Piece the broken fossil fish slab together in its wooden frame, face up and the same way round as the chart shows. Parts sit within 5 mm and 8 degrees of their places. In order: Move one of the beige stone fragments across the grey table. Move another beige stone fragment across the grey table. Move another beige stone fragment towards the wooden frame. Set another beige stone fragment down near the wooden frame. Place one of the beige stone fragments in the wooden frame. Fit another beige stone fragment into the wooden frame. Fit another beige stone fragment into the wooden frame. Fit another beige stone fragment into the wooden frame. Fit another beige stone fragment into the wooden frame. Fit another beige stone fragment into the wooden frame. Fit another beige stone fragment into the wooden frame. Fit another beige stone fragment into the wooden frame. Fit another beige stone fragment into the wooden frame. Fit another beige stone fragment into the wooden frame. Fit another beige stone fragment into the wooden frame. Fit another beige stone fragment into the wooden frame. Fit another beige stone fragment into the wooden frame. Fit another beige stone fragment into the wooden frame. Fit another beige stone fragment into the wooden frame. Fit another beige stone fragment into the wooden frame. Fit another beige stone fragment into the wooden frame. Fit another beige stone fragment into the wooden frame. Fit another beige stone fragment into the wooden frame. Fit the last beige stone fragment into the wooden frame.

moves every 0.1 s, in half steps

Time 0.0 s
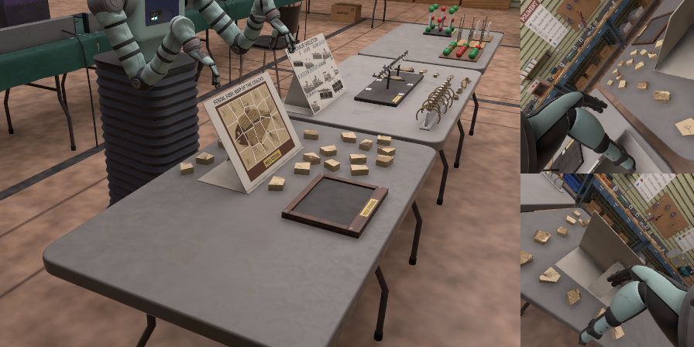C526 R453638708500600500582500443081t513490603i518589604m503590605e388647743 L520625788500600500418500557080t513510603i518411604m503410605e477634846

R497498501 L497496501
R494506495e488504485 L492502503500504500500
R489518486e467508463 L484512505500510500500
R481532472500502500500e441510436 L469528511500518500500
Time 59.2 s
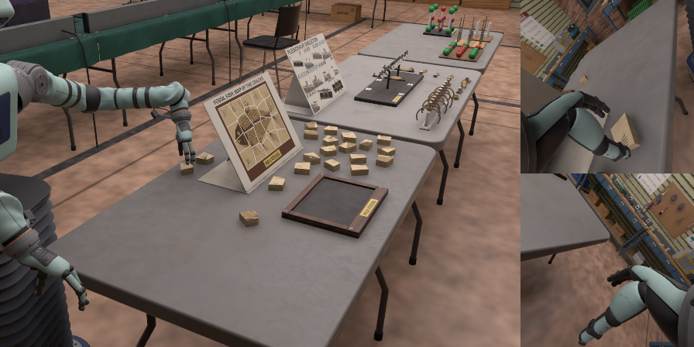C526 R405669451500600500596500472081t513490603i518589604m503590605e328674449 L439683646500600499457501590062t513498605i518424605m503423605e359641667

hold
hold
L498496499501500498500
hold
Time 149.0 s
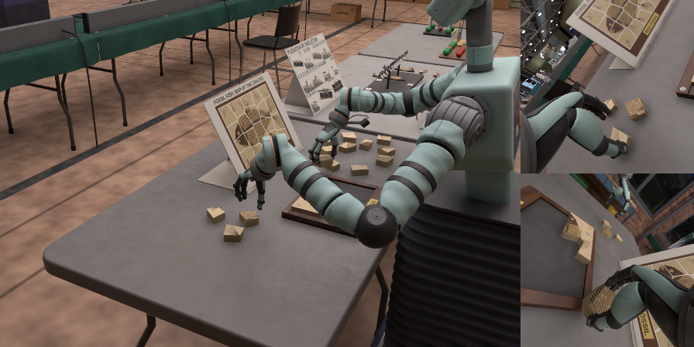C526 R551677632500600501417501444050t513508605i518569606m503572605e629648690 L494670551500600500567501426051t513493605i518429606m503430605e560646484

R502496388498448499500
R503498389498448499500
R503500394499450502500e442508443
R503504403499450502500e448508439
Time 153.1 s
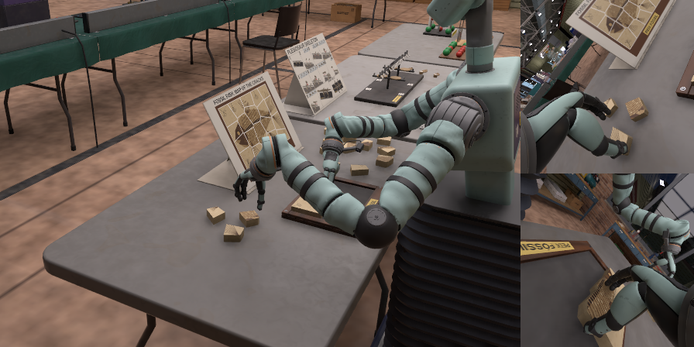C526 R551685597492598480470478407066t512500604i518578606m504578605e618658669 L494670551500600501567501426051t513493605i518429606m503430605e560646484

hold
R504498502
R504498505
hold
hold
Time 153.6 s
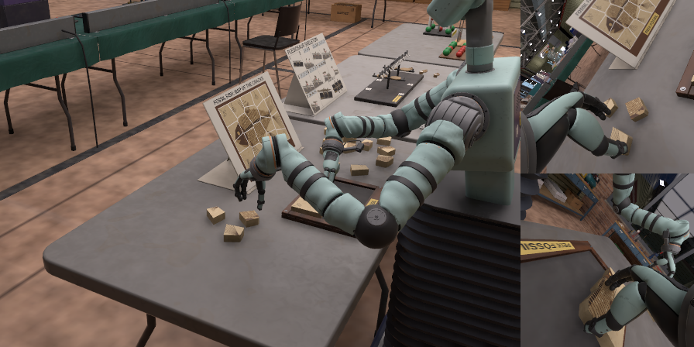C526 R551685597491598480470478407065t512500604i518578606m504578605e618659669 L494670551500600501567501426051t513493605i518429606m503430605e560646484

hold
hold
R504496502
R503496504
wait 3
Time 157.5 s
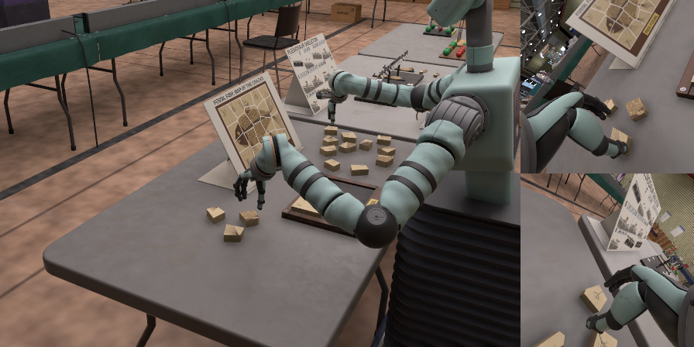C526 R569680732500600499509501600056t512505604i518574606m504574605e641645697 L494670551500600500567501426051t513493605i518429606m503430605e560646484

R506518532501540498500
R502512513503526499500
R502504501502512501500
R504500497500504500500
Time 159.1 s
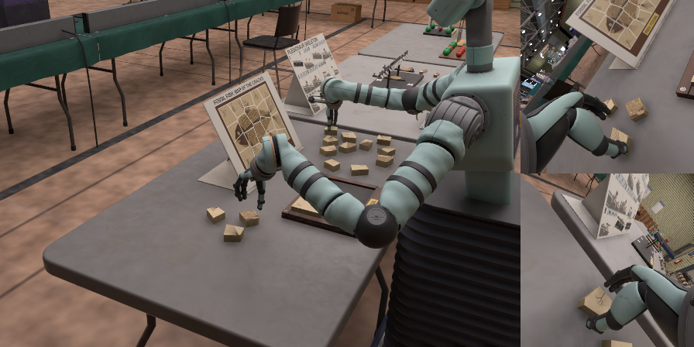C526 R570688737500600500531500595056t512505604i518574606m504574605e635647694 L494670551500600501567501426051t513493605i518429606m503430605e560646484

R503514499t500509500i500494500m500492500
Rt500513500i500490500m500488500
R503500499i500490500m500489500
Rt500503500m500501500
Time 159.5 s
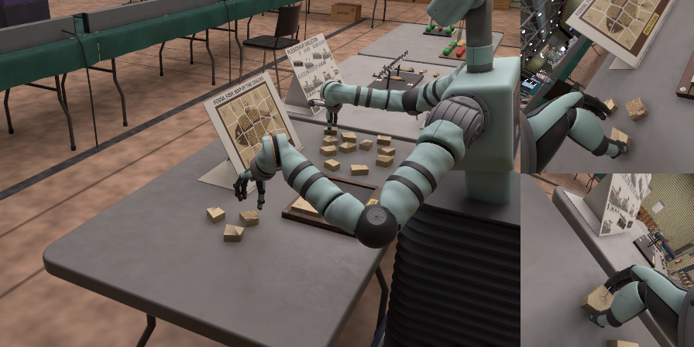C526 R570690737500600500531500595039t512514604i517567606m504565605e635647694 L494670551500600501567501426051t513493605i518429606m503430605e560646484

Rt500499500i500499500m500499500
Rt501506499i500495499m500497499
Rt501514497i500491498m500494498
Rt501518496i500488497m500493498
R503494499i500489498
R502486501t501518496i500488498m500493499
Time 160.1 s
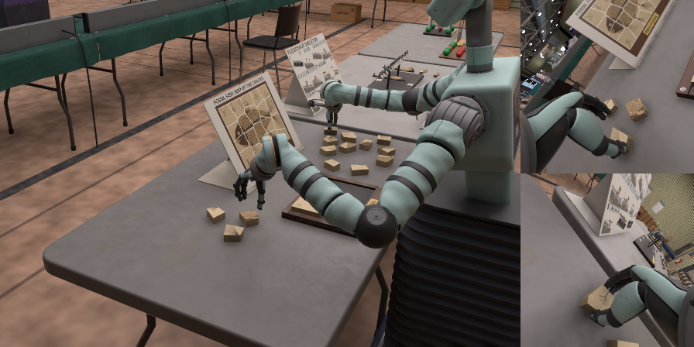C526 R570690737500600500531500595035t512516604i518564605m504563605e635647694 L494670551500600501567501426051t513493605i518429606m503430605e560646484

R501476498500498500500
R499464484500494500500e503492506
R496456469500488500500
R491454444500480500500
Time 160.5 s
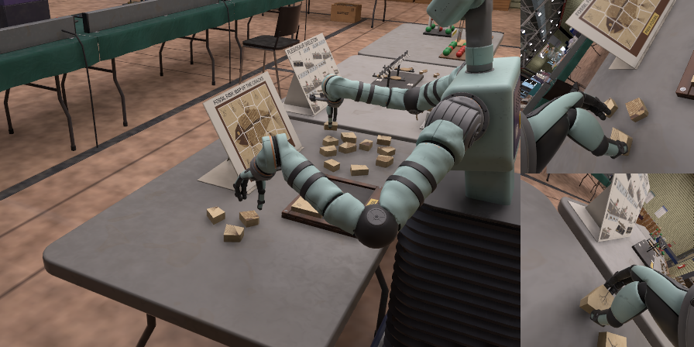C526 R569682732500600500524500597035t512516604i518564605m504563605e637647695 L494670551500600500567501426051t513493605i518429606m503430605e560646483

R488456419500472500500
R484468404500468500500
R483480399498468499500e497524480
R484490397498468499500e493522478
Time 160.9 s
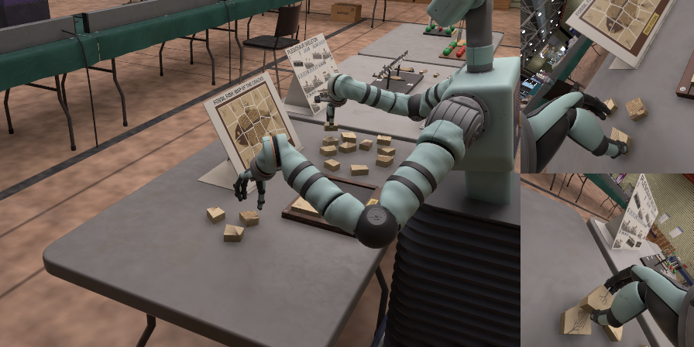C526 R565677712500600500500500600035t512516604i518564605m504563605e638652691 L494670551500600501567501426051t513493605i518429606m503430605e560646483

R484494397498468499500e488524476
R484496397498468499500e484524474
R483498399498468499500e481522472
R482498396498468499500e480518469
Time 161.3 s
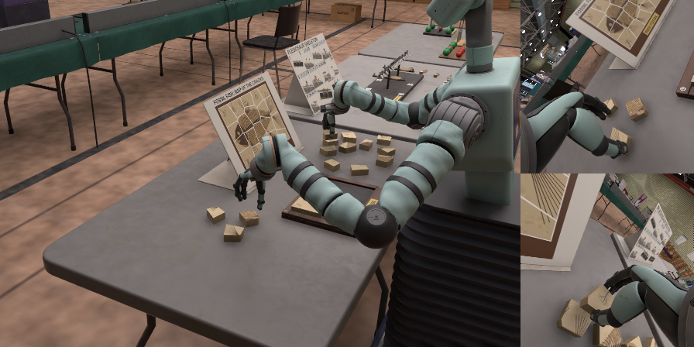C526 R561677689500600500476500597035t512516604i518564605m504563605e636657686 L494670551500600500567501426051t513493605i518429606m503430605e560646483

R484498397498468499500e477516470
R485496400500468500500e474512471
R483498399500468500500e473512470
R484496397498468499500e469508468
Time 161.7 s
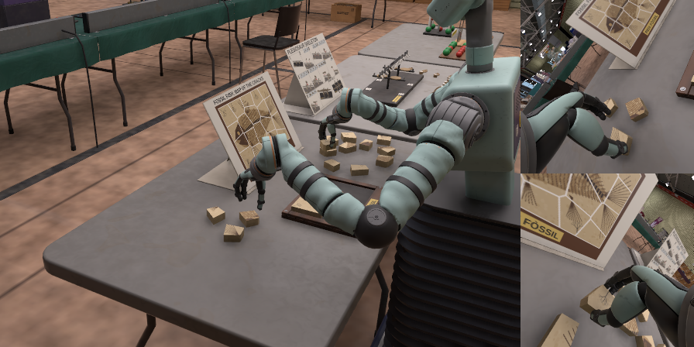C526 R557677667500600501453499588035t512516604i518564605m504563605e631661679 L494670551500600501567501426051t513493605i518429606m503430605e560646484

R484496397498468499500e468504470
R485496400497468501500t503518496i499488498e467500472
R485496400497468501500e466496471
R485496400498468499500e461494471
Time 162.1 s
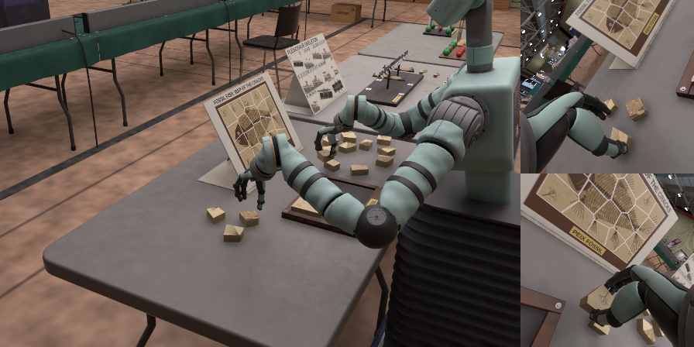C526 R553677644500600501433500574035t514516604i518564605m503563605e623661671 L494670551500600501567501426051t513493605i518429606m503430605e560646484

R486496400498468499500e461490471
R484498401499468502500e461486471
R483500403499468502500e460482473
R487506412497468501500e464480479
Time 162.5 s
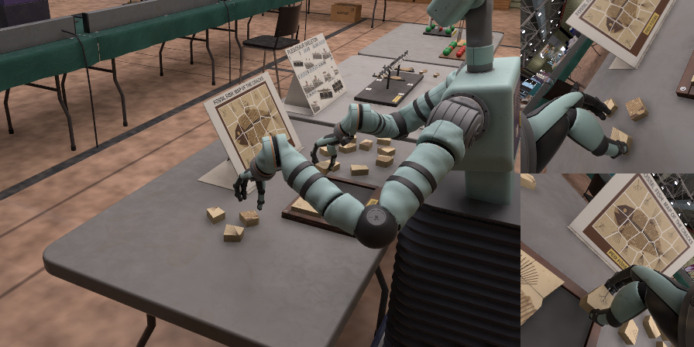C526 R549677625500600501419500558035t514516604i517564605m503563605e614659664 L494670551500600501567501426051t513493605i518429606m503430605e560646484

R490508427497470501500t500518496e472482485
R494506452498476499500e480484494
R497504476498484499500
hold
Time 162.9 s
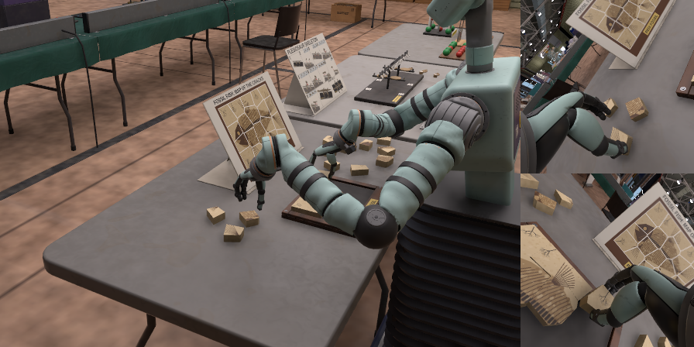C526 R547680613501600500409501542035t513516604i517564605m503563605e610656662 L494670551500600501567501426051t513493605i518429606m503430605e560646484

R503496499499498502500
hold
hold
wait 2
R503498504
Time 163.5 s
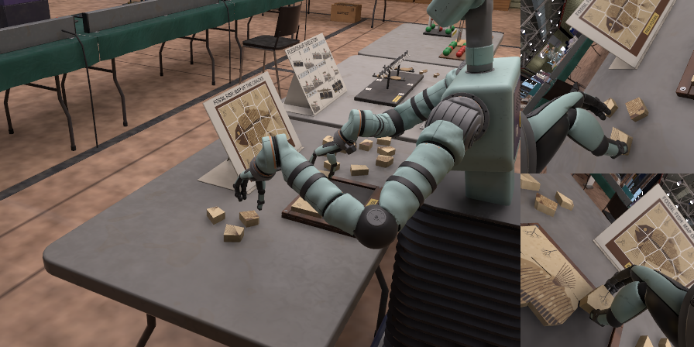C526 R547680612500600500409500542035t513516604i517564605m503563605e610656662 L494670551500600501567501426051t513493605i518429606m503430605e560646484

hold
R504496502
hold
hold
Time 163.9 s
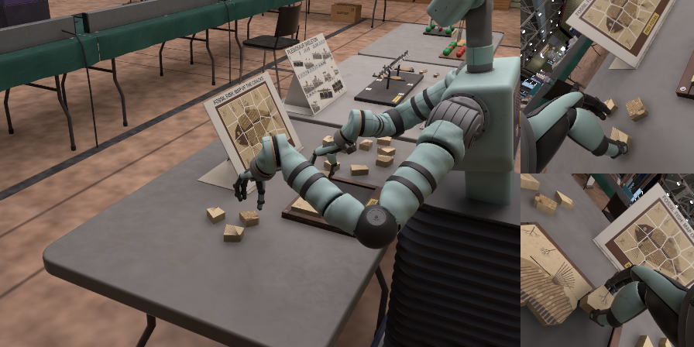C526 R547680613500600500409500542035t513516604i517564605m503563605e610656662 L494670551500600501567501426051t513493605i518429606m503430605e560646484

R502500501500496500500
R503504504501492498500
R503508504
R502512501t499518496
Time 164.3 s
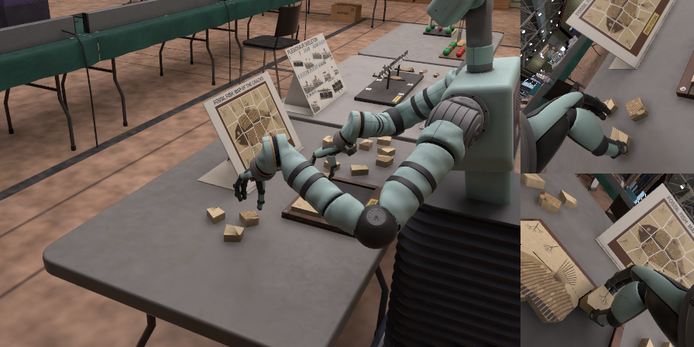C526 R547682613501600501408501539035t513516604i517564605m503563605e611655664 L494670551500600501567501426051t513493605i518429606m503430605e560646484

R503514499
R503510499
R504504497
R504500497
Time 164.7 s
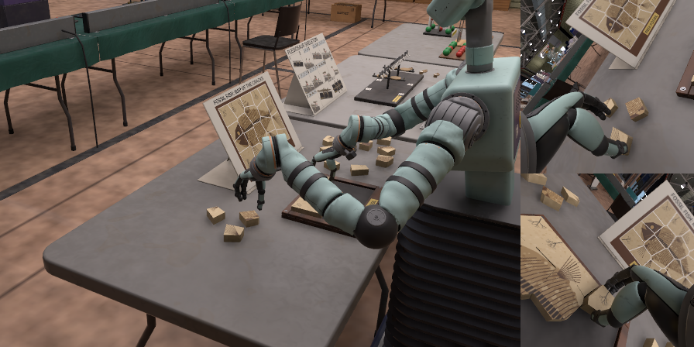C526 R548685613501600501408501539035t511516604i517563605m503563606e611656663 L494670551500600501567501426051t513493605i518429606m503430605e560646484

R503504499
R502508501
R502508501
R500506500t502513498i500491499m500495499
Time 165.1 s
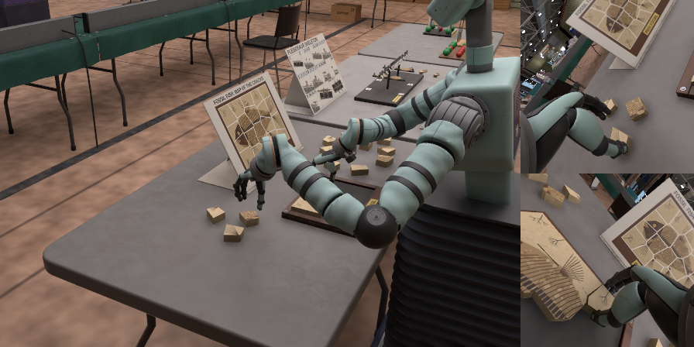C526 R547687613501600501408501539035t511516604i517564605m503563606e612657663 L494670551500600501567501426051t513493605i518429606m503430605e560646484

R499502502t501505500i500497500m500498500
Rt500499500i500501500m500501500
R502498501i500502500m500502500
Rt499499500i500502500m500503500
Rt499499500i500503500m500503500
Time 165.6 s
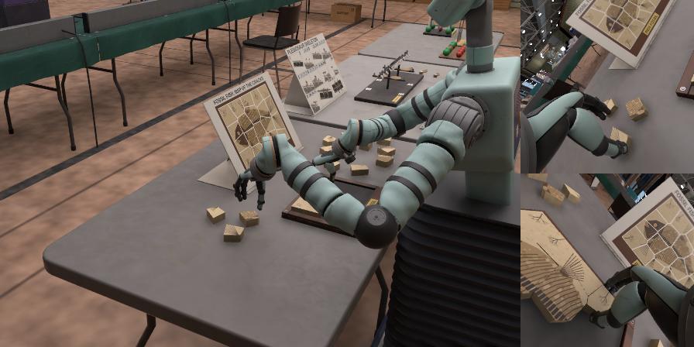C526 R547687613501600501408501539040t512513605i518565606m503565606e612657663 L494670551500600501567501426051t513493605i518429606m503430605e560646484

Rt500495500i500505500m500506500
Rt501494500i500505500
Rt501496500
hold
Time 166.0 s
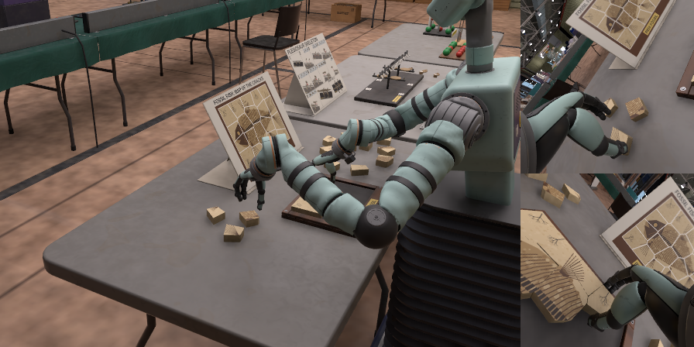C526 R547687613501600501408501539049t512508605i518570606m503570606e612657663 L494670551500600501567501426051t513493605i518429606m503430605e560646484

Rt501500500
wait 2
R502486501
R504476502500498500500
R510466512500490500500
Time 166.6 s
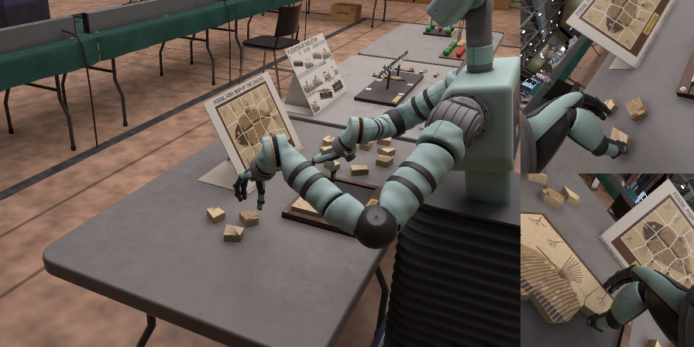C526 R547685613501600501407501538050t513508605i518571606m503571606e611656664 L494670551500600501567501426051t513493605i518429606m503430605e560646484

R518458525499480502500e507478547
R531456548499466502500
R545458570500454500500
R552468581498448499500
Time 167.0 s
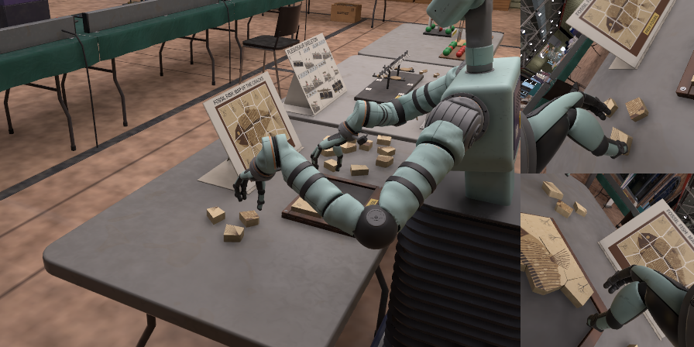C526 R552677621500600501402500519050t513508605i518571606m503571606e618650679 L494670551500600501567501426051t513493605i518429606m503430605e560646484

R553482584498446499500
R552490583500446500500
R548496577500448500500
R536498557498460499500
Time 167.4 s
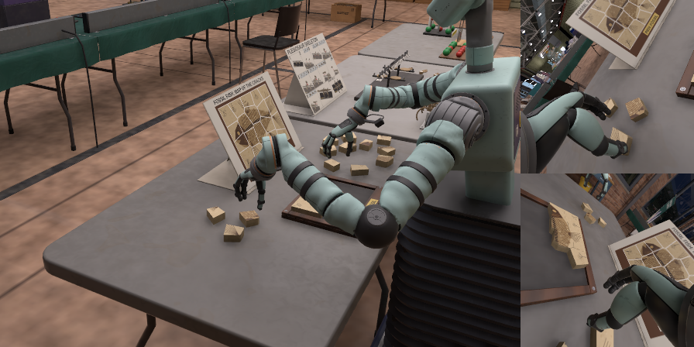C526 R564674640499600501403500474050t513508605i518571606m503571606e638642698 L494670551500600501567501426051t513493605i518429606m503430605e560646484

R522498536498474499500
R511498517
R504496505500496500500
hold
